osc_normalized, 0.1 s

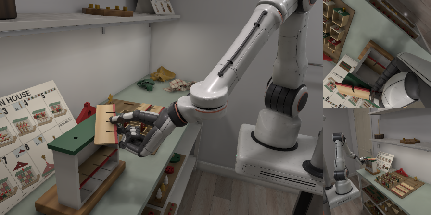R 547 368 1094, 100 1 0, 0 1 -100, 0, tips 21 54 176, 24 73 178, 9 61 97, -13 57 86, -30 57 78. Base. Camera 232 948 1427, 27 -88 -38, -94 -32 7

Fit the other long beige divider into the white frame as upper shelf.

[-0.074, 0.013, 0.023, 0.012, 0.004, -0.054, 1.00, 0.000, 0.000, 0.000, 0.000, 0.000, 0.000, 0.000, -0.002, -0.009, -0.006, 0.000, -0.008, 0.001, 0.001, -0.007, 0.000, 0.000, 0.000]
